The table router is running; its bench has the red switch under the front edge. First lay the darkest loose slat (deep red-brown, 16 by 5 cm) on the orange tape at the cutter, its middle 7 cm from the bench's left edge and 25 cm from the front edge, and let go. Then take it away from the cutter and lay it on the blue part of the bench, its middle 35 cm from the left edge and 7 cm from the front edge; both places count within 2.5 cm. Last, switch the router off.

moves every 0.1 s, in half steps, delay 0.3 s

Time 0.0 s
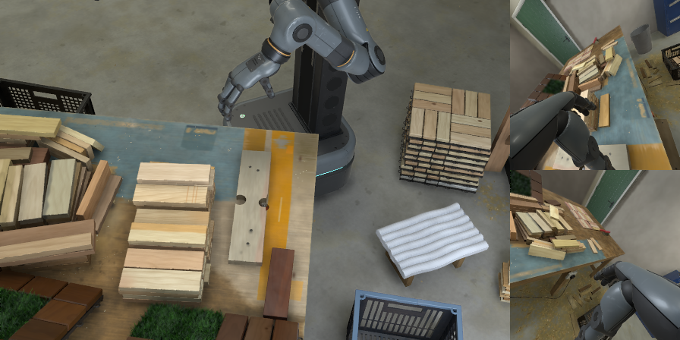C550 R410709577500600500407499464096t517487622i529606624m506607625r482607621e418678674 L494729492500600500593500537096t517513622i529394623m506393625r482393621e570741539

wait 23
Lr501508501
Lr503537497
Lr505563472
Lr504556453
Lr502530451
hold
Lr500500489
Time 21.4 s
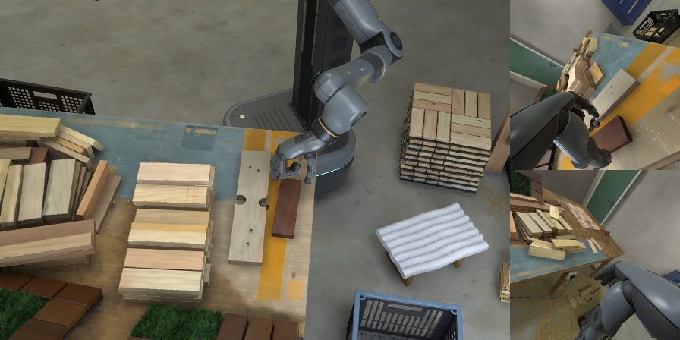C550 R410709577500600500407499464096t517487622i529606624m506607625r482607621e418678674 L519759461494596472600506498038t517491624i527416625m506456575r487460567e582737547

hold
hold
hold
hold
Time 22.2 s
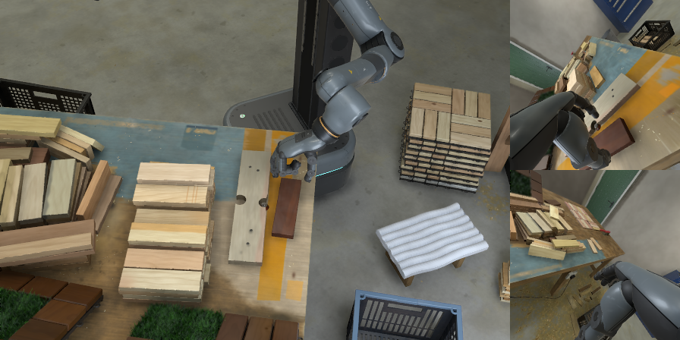C550 R410709577500600500407499464096t517487622i529606624m506607625r482607621e418678674 L519759461494596474600506496038t517491623i527416625m506456575r487460567e582737547

L498544501500492500500
L500536500
L500526500
L501514502
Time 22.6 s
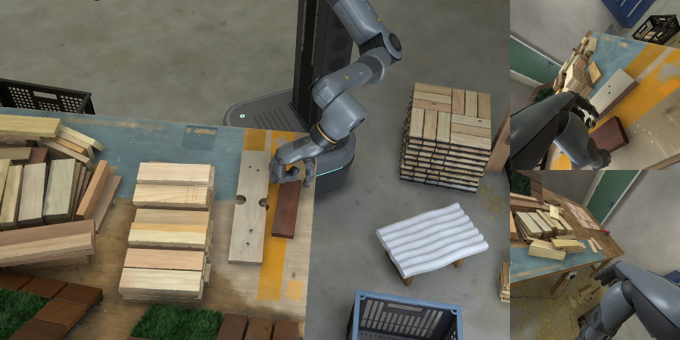C550 R410709577500600500407499464096t517487622i529606624m506607625r482607621e418678674 L519767461495596474600506502038t517491623i527416625m506456575r487460567e581740550

hold
Lt501499500
Li500502500
Lt501496500i500504500
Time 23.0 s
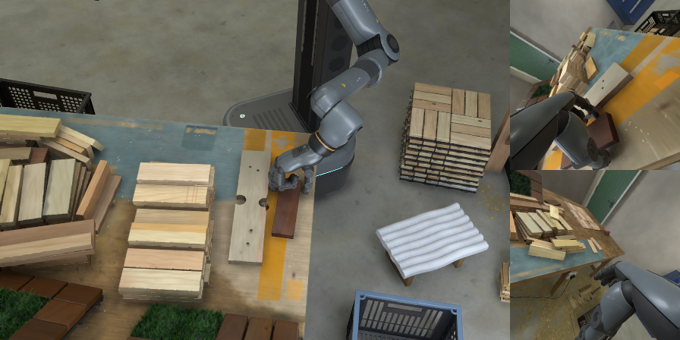C550 R410709577500600500407499464096t517487622i529606624m506607625r482607621e418678674 L519771461495596474600506504038t516491623i527416625m506456575r487460567e580741551

Li500504500
Li500504500
Lt501496501i500505500
Li500505500
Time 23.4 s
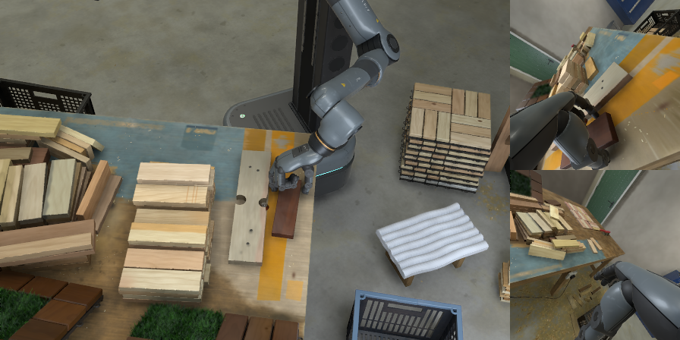C550 R410709577500600500407499464096t517487622i529606624m506607625r482607621e418678674 L519771461496596474600505504036t516490623i527419625m506456575r487460567e580741551

Lt501496500i500506500
Li499506500
Lt501501500i500502500
Lt502488499i499513497m500500499r500500499
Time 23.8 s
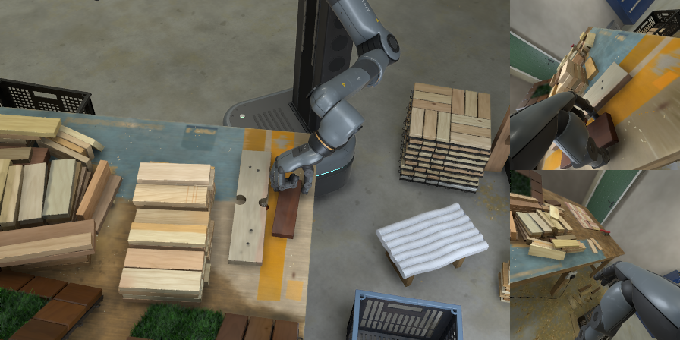C550 R410709577500600500407499464096t517487622i529606624m506607625r482607621e418678674 L519771461496596474600505504032t516489624i526424625m506456575r487460567e580741551

Lt502474496i498525492m500500497r500500497
Lt503463491i497533487
L499500498t504464491m500500497r500500497
L499486498498500501500t505462490i497533487m500500497r500500497
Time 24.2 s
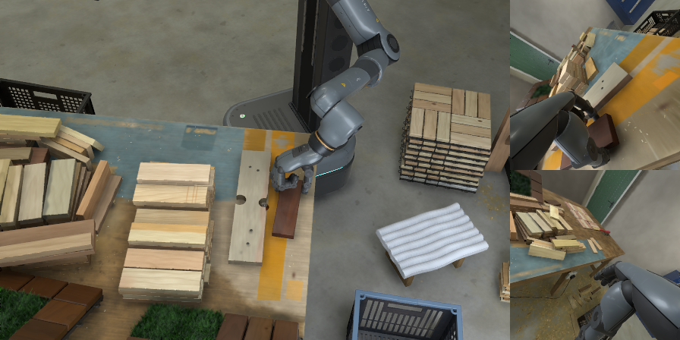C550 R410709577500600500407499464096t517487622i529606624m506607625r482607621e418678674 L519771461496596474600506504030t516489624i526427625m506456574r487460566e580741551

L500470500496500500500t507463491m500500497
L502454504492500501500t508464491m500500497r500500497
L501444508488500503500t509467492i498531489m500500497r500500497
L502448514488500503500t509463491i497534487m500500497
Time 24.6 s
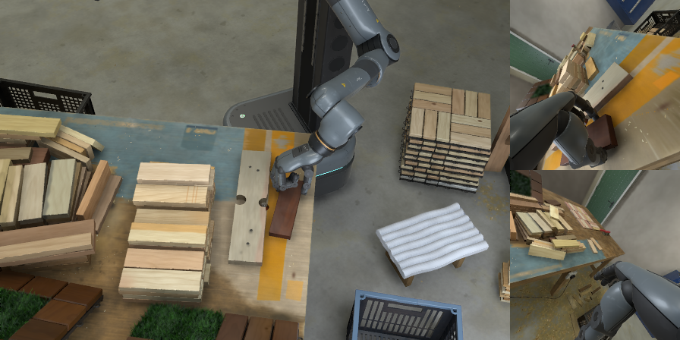C550 R410709577500600500407499464096t517487622i529606624m506607625r482607621e418678674 L519769461495596473600506504027t512486623i526428625m506456570r487460562e581741551

L503456514489500500500m500500497r500499497
L502474510494500500500m500500497
hold
Lm500499498r500499499
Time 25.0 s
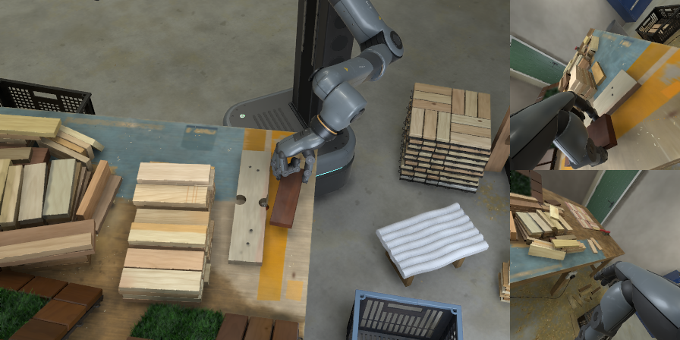C550 R410709577500600500407499464096t517487622i529606624m506607625r482607621e418678674 L519758463494594465600507503028t514486623i526428625m506456567r487460559e584740553

hold
hold
hold
hold
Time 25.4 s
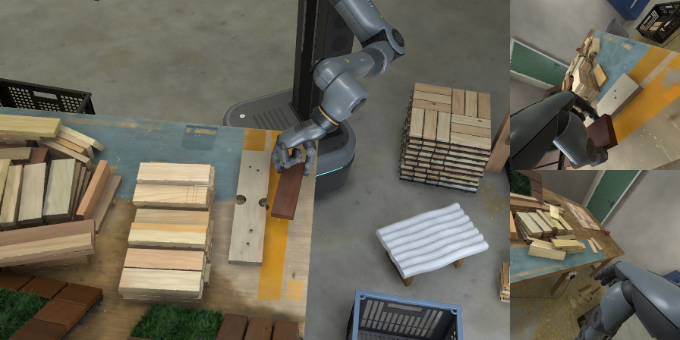C550 R410709577500600500407499464096t517487622i529606624m506607625r482607621e418678674 L519757463494593464600507503028t514486623i526428625m506456564r487458557e584740554

hold
Lt508464490r500499500
hold
hold
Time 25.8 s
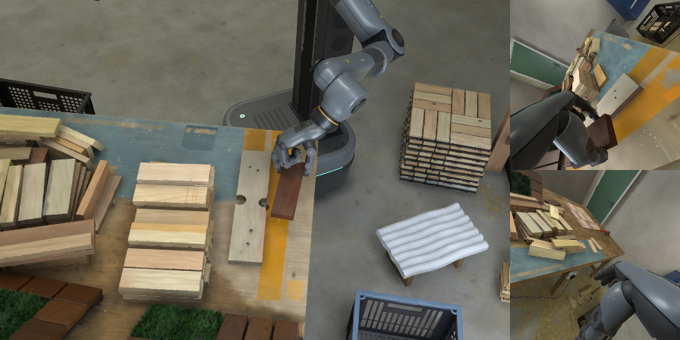C550 R410709577500600500407499464096t517487622i529606624m506607625r482607621e418678674 L519757463494593464600508503028t514486623i526428625m506455563r487458557e584740554

hold
hold
hold
L490498528500514500500
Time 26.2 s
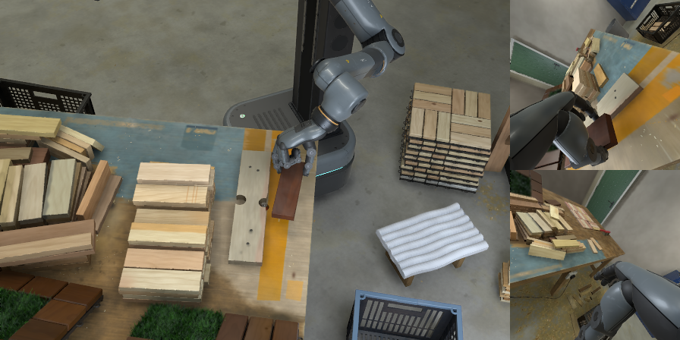C550 R410709577500600500407499464096t517487622i529606624m506607625r482607621e418678674 L519757463494593464600508503028t515486623i526427625m506455563r486457557e584740554

L480496556500528500500
L478494563498534501500
L479496558500536500500
L479498550500536500500
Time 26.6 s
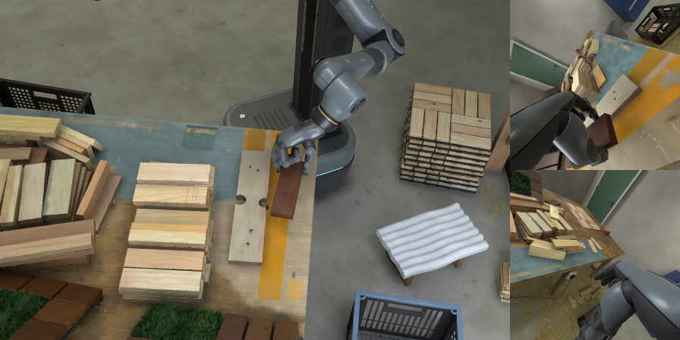C550 R410709577500600500407499464096t517487622i529606624m506607625r482607621e418678674 L517757467492593465600507496028t515486623i526427625m506455563r486457557e585740556

L480498545500538500500
L481498543501538502500
L480498541501536502500
L478498537502536499500
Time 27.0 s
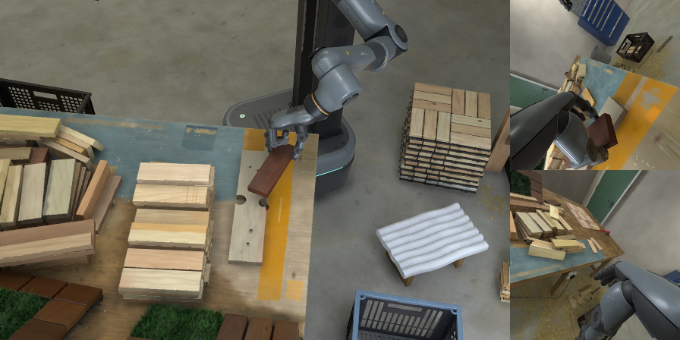C550 R410709577500600500407499464096t517487622i529606624m506607625r482607621e418678674 L512756480483593467595507469028t515486623i526427625m506455563r486457557e587739557

L478498535502538499500
L475498534500536500500
L475500534500536500500t508464491i497535486
L475500534500536500500
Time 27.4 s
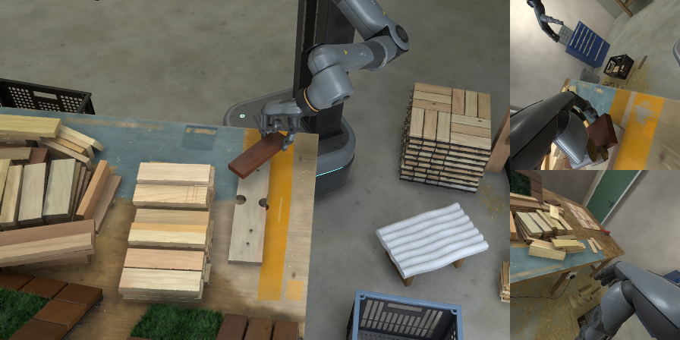C550 R410709577500600500407499464096t517487622i529606624m506607625r482607621e418678674 L508756489474593474582507444028t515486623i526427625m506455563r486457557e586737553

L472498531500536500500
L466500529501536502500
L466500527501536502500
L462500524500536500500
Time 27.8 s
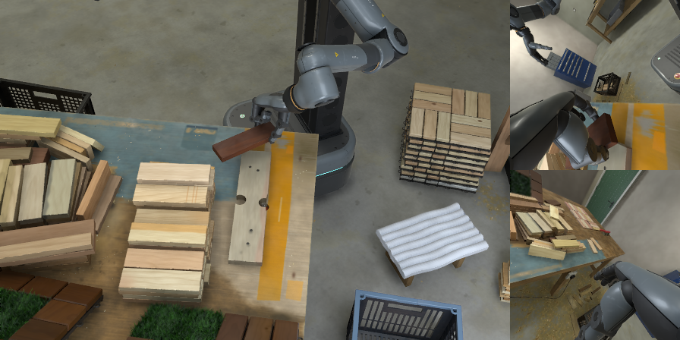C550 R410709577500600500407499464096t517487622i529606624m506607625r482607621e418678674 L502756497468593482564507423028t516486624i526427625m506455563r486457557e584736548

L457502522500536500500
L450504516500538500500e469476446
L445504509500538500500e464466439
L435504501501536502500e445476440
